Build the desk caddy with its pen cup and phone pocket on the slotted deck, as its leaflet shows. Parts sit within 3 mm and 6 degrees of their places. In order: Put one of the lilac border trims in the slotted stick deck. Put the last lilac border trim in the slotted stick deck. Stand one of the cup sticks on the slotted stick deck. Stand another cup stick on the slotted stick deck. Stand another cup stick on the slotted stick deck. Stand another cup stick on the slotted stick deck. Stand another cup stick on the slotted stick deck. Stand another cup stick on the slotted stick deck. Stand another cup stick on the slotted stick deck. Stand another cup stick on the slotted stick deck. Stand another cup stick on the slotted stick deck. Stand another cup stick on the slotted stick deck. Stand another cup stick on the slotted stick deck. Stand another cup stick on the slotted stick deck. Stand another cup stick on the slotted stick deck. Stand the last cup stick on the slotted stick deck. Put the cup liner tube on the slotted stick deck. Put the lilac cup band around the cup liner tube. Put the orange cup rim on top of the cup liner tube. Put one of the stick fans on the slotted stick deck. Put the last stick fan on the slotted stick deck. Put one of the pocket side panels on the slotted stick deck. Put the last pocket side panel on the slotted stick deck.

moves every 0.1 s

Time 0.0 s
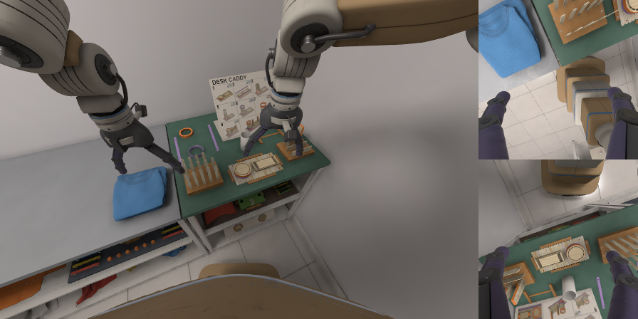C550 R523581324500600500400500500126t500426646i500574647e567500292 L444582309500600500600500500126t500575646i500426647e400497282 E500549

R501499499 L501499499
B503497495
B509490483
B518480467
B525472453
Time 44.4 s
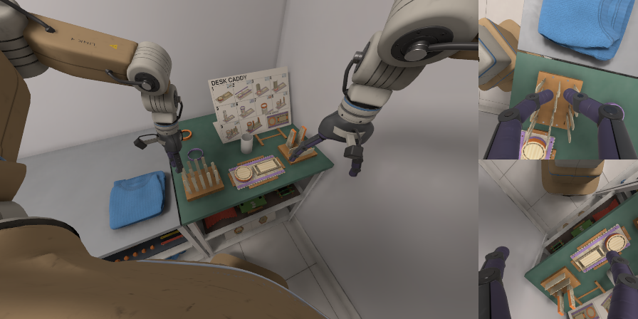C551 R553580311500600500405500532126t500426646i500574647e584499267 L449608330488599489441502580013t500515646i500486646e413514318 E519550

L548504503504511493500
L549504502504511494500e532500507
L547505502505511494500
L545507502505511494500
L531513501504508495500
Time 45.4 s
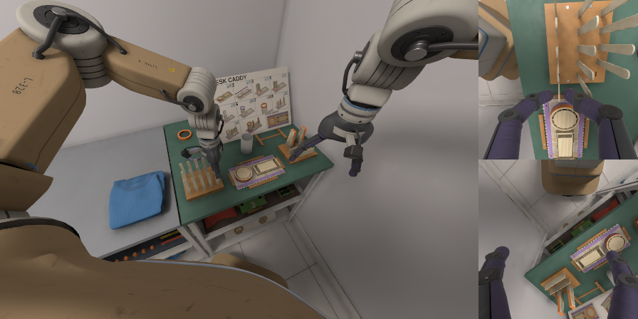C551 R553580311500600500405500532126t500426646i500574647e584499267 L478618333500600500462500592013t500515646i500486646e433521323 E519550

hold
hold
Lt500495500i500505500
hold
hold
Lt500495500i500505500
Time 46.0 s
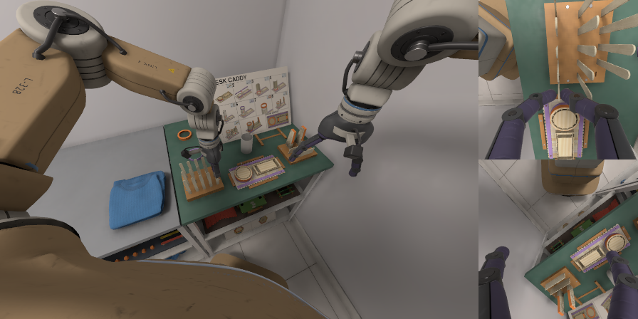C551 R553580311500600500405500532126t500426646i500574647e584499267 L478618333500600500462500592003t500510646i500490646e433521323 E519550

Lt500495500i500505500
Li500505500
L501495498t500499499i500503498
L500490498t500495497i500509495
L501485499t500491495i500515492
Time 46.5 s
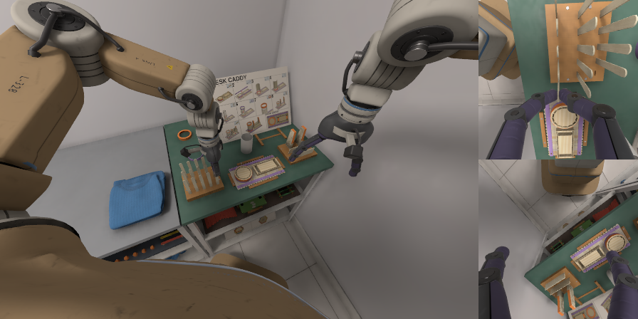C551 R553580311500600500405500532126t500426646i500574647e584499267 L478616333500600500462500592000t500508646i500493646e433520323 E519550

L504480500t500490495
L507482501t500490495i500515493
L509489502i500514493
L507496502
L503499500
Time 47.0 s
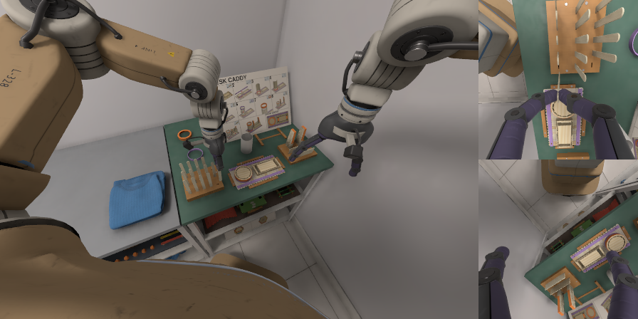C551 R553580311500600500405500532126t500426646i500574647e584499267 L482611334500600500462500592000t500507645i500494646e435516322 E519550

hold
hold
hold
hold
L503499500500505500500
L507499502500511500500
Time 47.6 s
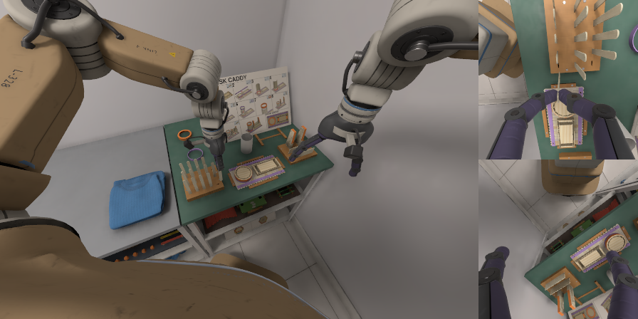C551 R553580311500600500405500532126t500426646i500574647e584499267 L483611335500600500466500594000t500507645i500494646e435516322 E519550

L513499505500520500500
L518498508500528500500e523496497
L521498510500534500500e528496496
L522498511500537500500e530498495
L523498510499538500500e531500494
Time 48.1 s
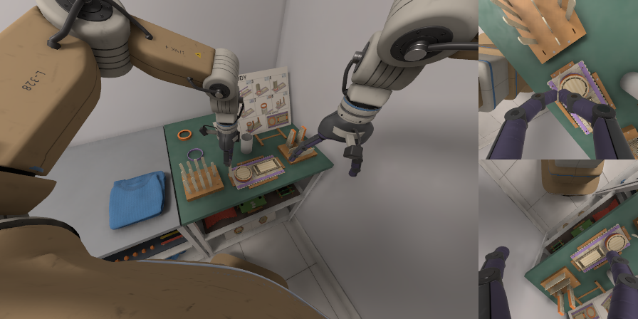C551 R553580311500600500405500532126t500426646i500574647e584499267 L492611340499600499523502597000t500507645i500494646e447515321 E519550

L523498510500537500500e530504494
L522498511500537500500e529508494
L522499511500537500500e528512494
L523499511500538500500e531514492
L522499510500535500500e532516490
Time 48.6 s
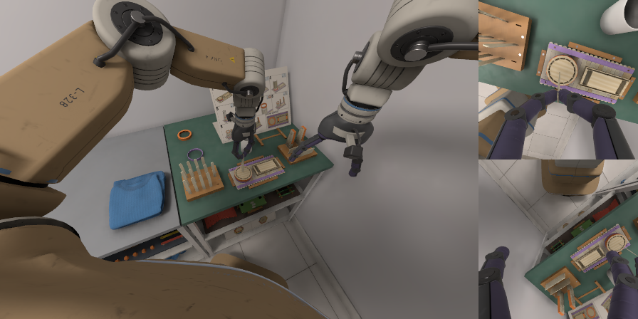C551 R553580311500600500405500532126t500426646i500574647e584499267 L505611346498600498579503561000t500507645i500494646e462519317 E519550

L521501510500529500500e533518488
L519502509501521500500e532519486
L512502505501511500500
L505503501
hold
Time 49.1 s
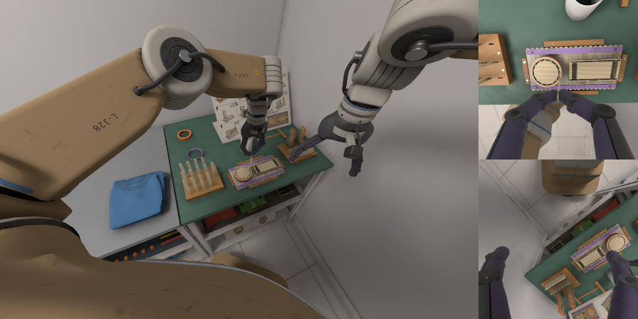C551 R553580311500600500405500532126t500426646i500574647e583499267 L512612350497600498592503538000t500507645i500494646e475526311 E519550

L499500498501500499500
L498499498
hold
hold
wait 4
L497499498
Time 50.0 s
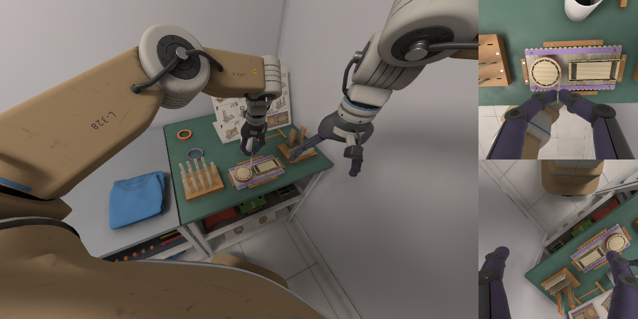C551 R553580311500600500405500532126t500426646i500574647e584499267 L512612350498600499592502538000t500507645i500494646e474525312 E519550

L497500497
L497500497
hold
hold
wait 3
L497499497
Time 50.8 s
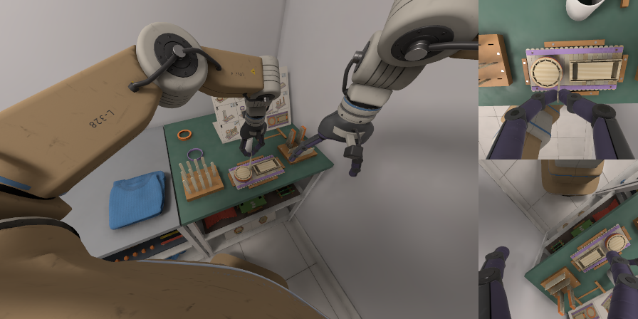C551 R553580311500600500405500532126t500426646i500574647e584499267 L511613350498600499592502538000t500507645i500494646e473525313 E519550

hold
hold
hold
L499498499
L500498499
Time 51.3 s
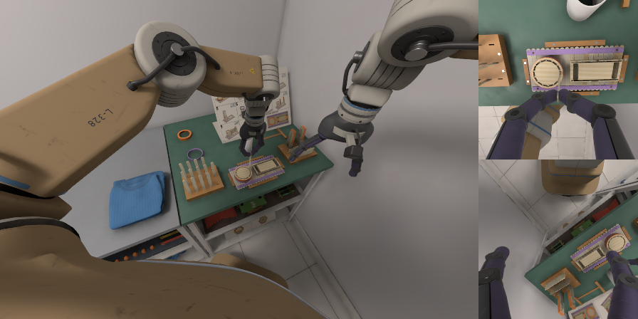C551 R553580311500600500405500532126t500426646i500574647e584499267 L511613350498600499592502538000t500507645i500494646e473525313 E519550

hold
L499500498
L499501498
L499503498
L498506498
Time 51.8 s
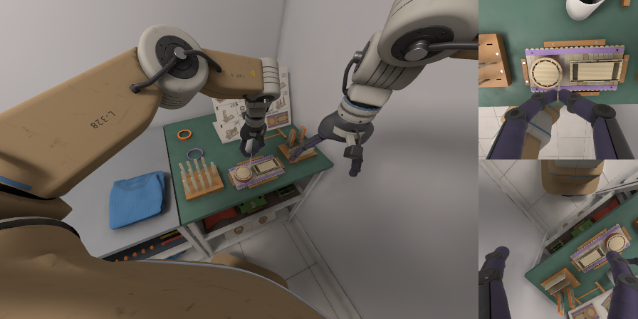C551 R553580311500600500405500532126t500426646i500574647e584499267 L511614350498600499592502538000t500507645i500494646e473526313 E519550

L498508498
L498510498
L499509498e505516498
L499506498e505514498
Le503506498
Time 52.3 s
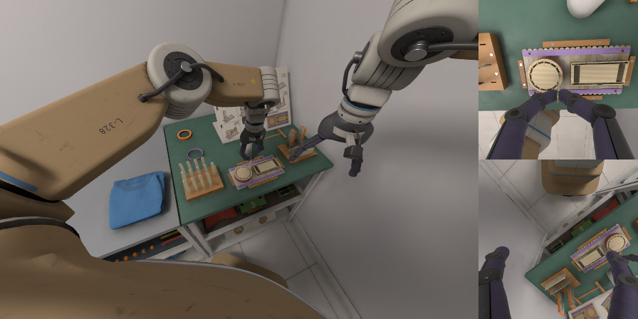C551 R553580311500600500405500532126t500426646i500574647e584499267 L511619350498600499592502538000t500507645i500494646e474531313 E519550

hold
hold
L498498498t500493497i500511495
Lt500498499i500504499
L499497498t500501500i500499500
L499496498500499500500t500503500i500497500
